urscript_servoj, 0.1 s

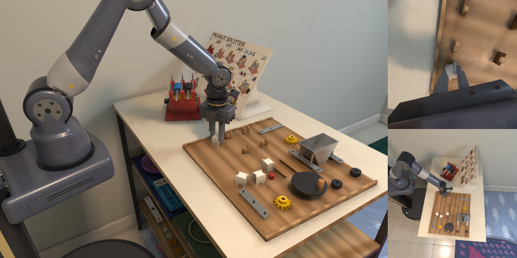R joints 22 50 84 0 46 -39, 507 -178 885, 1 0 -100, 29 -96 0, 22. Torso joints 550. Base. Camera -93 -790 1423, 54 67 -51, 76 -65 -3
servoj([0.3804, 0.8662, 1.4725, 0.0054, 0.7963, -0.6829])
rq_move(204)
set_torso([0.550])
set_base([0.000, 0.000, 0.0000])

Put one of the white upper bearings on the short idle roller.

servoj([0.3631, 0.8039, 1.4704, 0.0042, 0.8614, -0.6297])
rq_move(254)
set_base([0.000, 0.000, -0.0001])
